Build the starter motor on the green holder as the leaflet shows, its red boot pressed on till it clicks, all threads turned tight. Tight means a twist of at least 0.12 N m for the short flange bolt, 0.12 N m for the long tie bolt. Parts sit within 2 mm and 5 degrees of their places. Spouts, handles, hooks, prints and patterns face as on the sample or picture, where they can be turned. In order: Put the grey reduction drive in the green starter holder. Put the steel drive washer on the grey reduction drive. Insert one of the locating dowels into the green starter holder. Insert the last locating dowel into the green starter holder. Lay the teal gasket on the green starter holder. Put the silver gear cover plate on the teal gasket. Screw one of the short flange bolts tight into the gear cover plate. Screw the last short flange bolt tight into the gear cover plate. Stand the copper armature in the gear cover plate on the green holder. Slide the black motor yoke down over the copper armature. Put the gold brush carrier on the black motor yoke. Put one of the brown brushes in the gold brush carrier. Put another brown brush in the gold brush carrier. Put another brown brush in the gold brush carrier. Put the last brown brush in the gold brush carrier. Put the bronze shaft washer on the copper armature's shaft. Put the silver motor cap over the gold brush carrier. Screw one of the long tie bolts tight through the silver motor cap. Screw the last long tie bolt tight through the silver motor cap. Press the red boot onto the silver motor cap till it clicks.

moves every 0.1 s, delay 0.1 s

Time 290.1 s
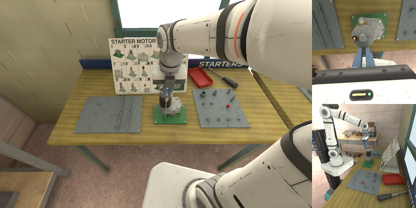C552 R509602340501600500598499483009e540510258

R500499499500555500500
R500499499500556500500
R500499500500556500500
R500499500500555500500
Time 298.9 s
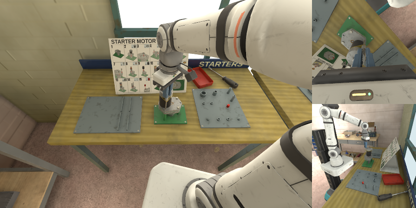C552 R509602340501600500420501441009e540510258

hold
hold
R500499500500500500510
R500499500500500500507
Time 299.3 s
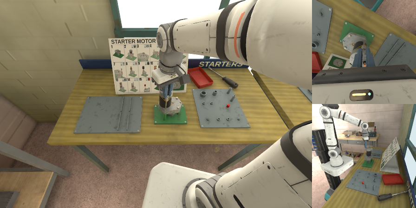C552 R509602340501600500414501449009e540510258

hold
hold
R500500499500496500500
R500500499500478500500
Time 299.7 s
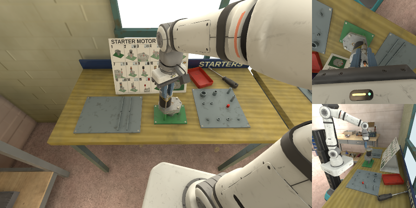C552 R509602340501600500415501447016e540510258

R500500500500458500500
R500500500500448500500
R500500500500446499500
R500500500500445499500
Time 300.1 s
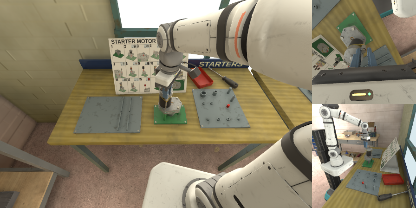C552 R509602340501600500469501405016e540510258

R500500500500445500500
R501500500499446500500
R501500500499446500500
R500500500500446500500
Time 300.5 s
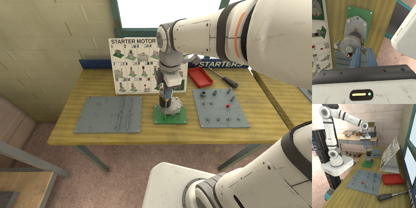C552 R509602340501600500547499412016e540510259

R500500500500446500500
R500499500500446500500
R500500500500446500500
R500500500500446500500
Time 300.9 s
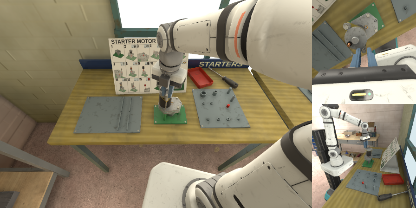C552 R509602340501600500596499473016e540510258

R500500500500446500500
R500500500500446499500
R500500500500445499500
R500499500500445500500
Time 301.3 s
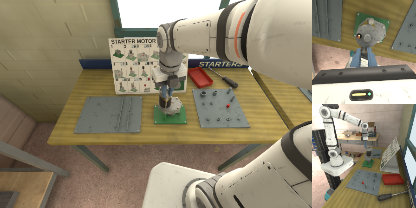C552 R509602340501600500586499551016e540510258

R500500500500446500500
R500500500500446500500
R500500500500446500500
R500500500500446500500
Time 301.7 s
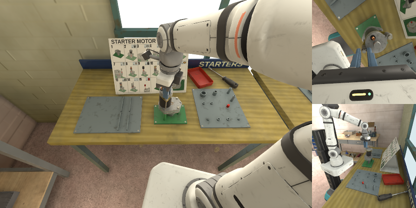C552 R509602340500600500523500597016e540510258

R500500500500446499500
R500500500500446499500
R500499500500446500500
R500499500500446500500
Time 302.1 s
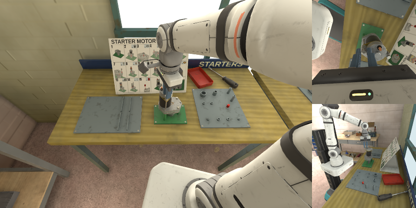C552 R509602340501600500446500584016e540510258

R500500500500449500500
R500500500500468500500
R500500500500488500500
hold
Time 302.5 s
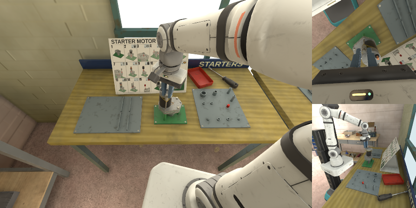C552 R509602340501600500413501549016e540510258

R500500500500500500484
hold
hold
hold
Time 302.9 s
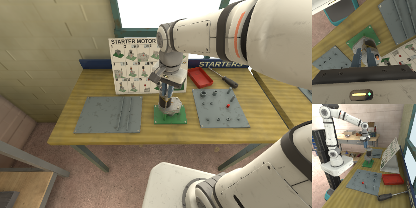C552 R509602340501600500413501549009e540510258

hold
hold
R500500500500504500500
R500500500500523500500
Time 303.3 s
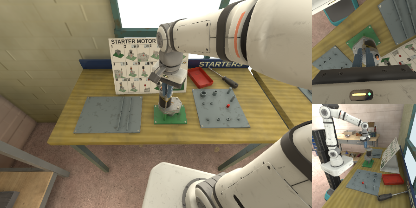C552 R509602340501600500414501551009e540510258

R500500500500543500500
R500500500500552500500
R500500500500554500500
R500500500500554500500
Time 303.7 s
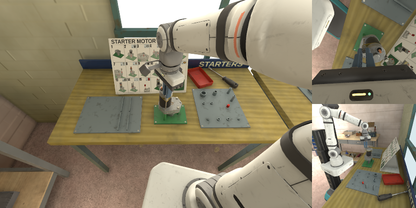C552 R509602340501600500467500595009e540510259

R500500500500554500500
R500500500500554500500
R500500500500554500500
R500500500501554500500
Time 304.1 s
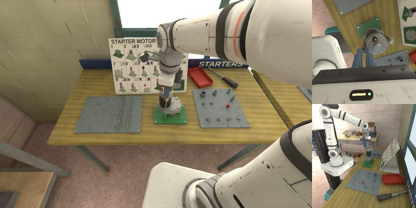C552 R509602340501600500545500589009e540510259

R500499500501554500500
R500499500500554500500
R500499500500555500500
R500499500500555500500
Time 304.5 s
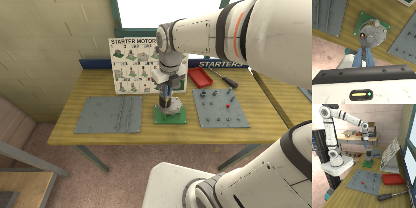C552 R509602340501600500596499529009e540510259

R500499500500554501500
R500499500501554501500
R500499500501554500500
R500499500500554500500
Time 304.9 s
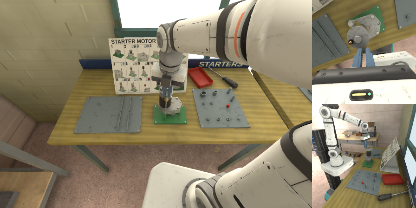C552 R509602340501600500587499451009e540510258

R500499500500555500500
R500499500500555500500
R500499500500554500500
R500499500500554500500
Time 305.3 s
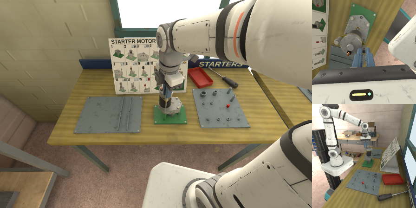C552 R509602340501600500525499403009e540510259

R500499500501555500500
R500499500501555500500
R500499500500554500500
R500499500500554501500
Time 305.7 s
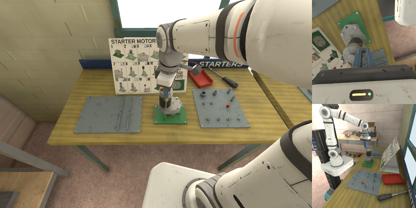C552 R509602340501600500448500415009e540510259

R500499500501551500500
R500499500501532500500
R500499500500512500500
hold
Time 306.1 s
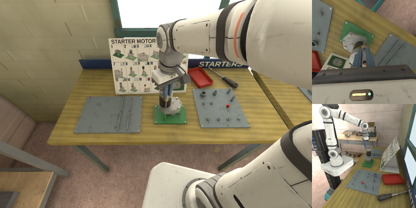C552 R509602340501600500414501449009e540510258

hold
R500499500500500500510
R500499500500500500507
hold
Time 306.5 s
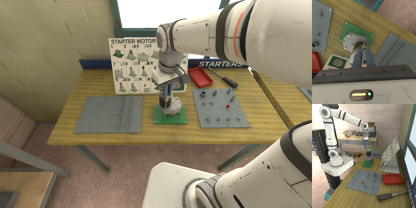C552 R509602340501600500414501449018e540510259

hold
hold
R500501499
R500502499500496500500
R500501500500478500500
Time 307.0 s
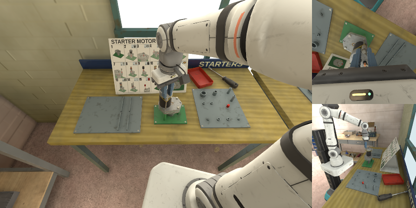C552 R509602340501600500415501447016e540510258

R500500500500459500500
R500500500500449500500
R500500500500447500500
R500500500500447500500
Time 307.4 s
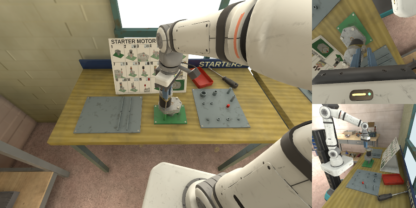C552 R509602340501600500468501405016e540510258

R501500500500447500500
R501500500500447500500
R500500500499448500500
R499500499499448499500
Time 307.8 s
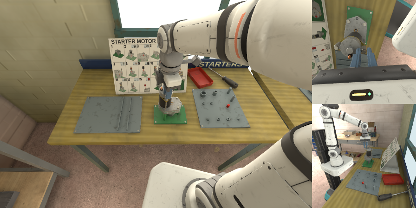C552 R509602340500600500544500410016e540510259

R500500500500447500500
R500499500500447500500
R500499500500447500500
R500500500500447500500
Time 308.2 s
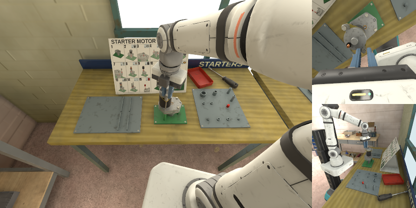C552 R509602340501600500595499467016e540510258

R500500500500447500500
R500500500500447500500
R500500500500451500500
R500500500500469500500
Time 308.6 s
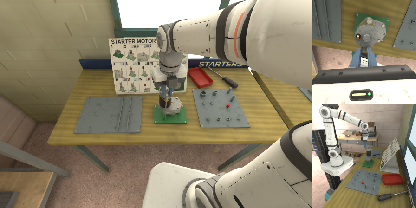C552 R509602340500600500591500542016e540510258

hold
hold
R500500500500500500484
hold
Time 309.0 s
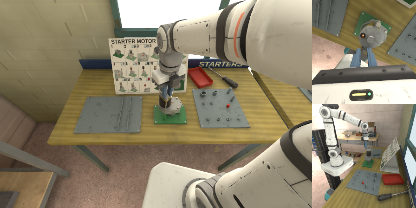C552 R509602340500600500586500551016e540510259

hold
hold
R500500500500503500500
R500500500500519500500
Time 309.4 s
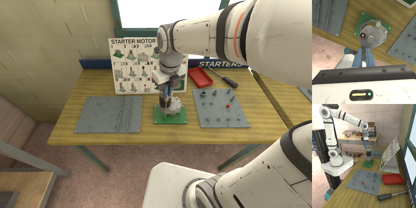C552 R509602340500600500587500550009e540510259

R500500500500536500500
R500500500500544500500
R500500500500543500500
R500500500500528500500
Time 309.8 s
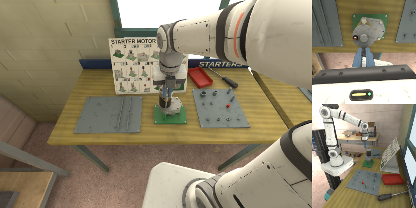C552 R509602340501600500600499494009e540510259

hold
hold
hold
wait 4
R500500500500520500500
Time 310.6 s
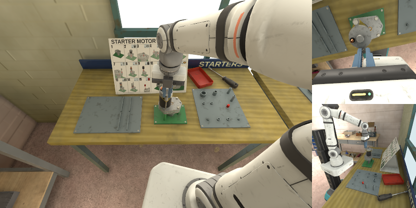C552 R509602340501600500599499486009e540510259

R500500500500539500500
R500500500500547500500
R500500500500548500500
R500500500500548500500
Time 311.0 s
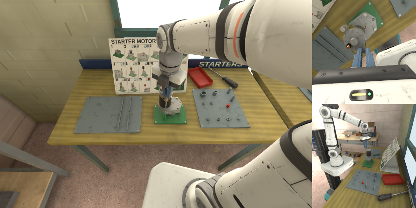C552 R509603340501600500572499430010e540510259

R500500500500544500500
R500500500500528500500
hold
hold
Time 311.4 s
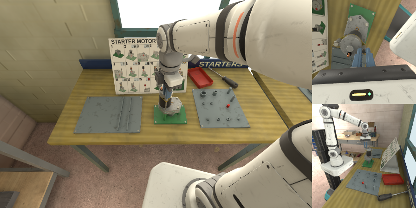C552 R509603340501600500537500407009e540510259

R501500499500500500500
R501500499500500500510
R501500499500500500507
hold
R500500500
hold
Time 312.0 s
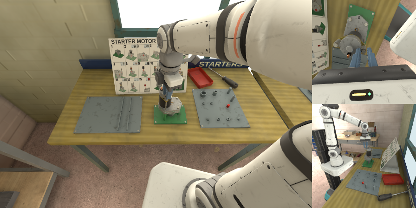C552 R509603340501600500536500407016e540510259

hold
hold
hold
hold
R500494500
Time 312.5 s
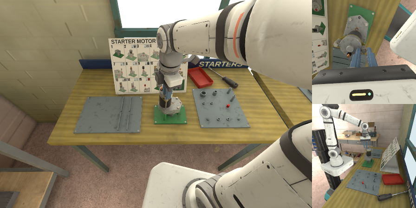C552 R509603340501600500537500407016e540510259

R502488500500499500511
R513486502500497500500
R526488506500494500500
R538497510500493500500
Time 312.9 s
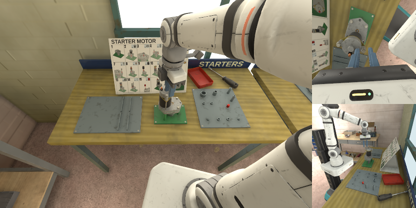C552 R514598341500600500541500409027e541510256

R547507511500494500500
R550514512500495500500
R550517512500496499500
R550520512500496499500
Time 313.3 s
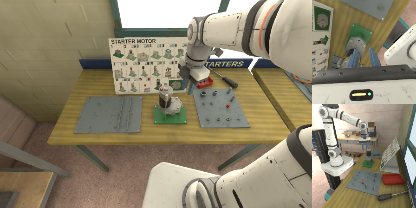C552 R535602346500600499548500412027e542510259

R549521512500496499500
R549522512500496499500
R548523512501496499500
R548525512501496499500
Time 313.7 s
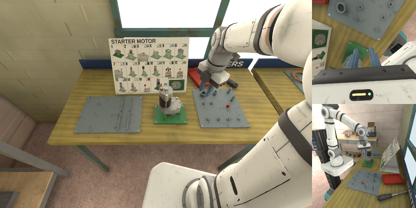C552 R556612351500600500553500415027e544511268

R547526511500496499500
R546527512500496499500
R546528512500496499500
R545529511500496500500
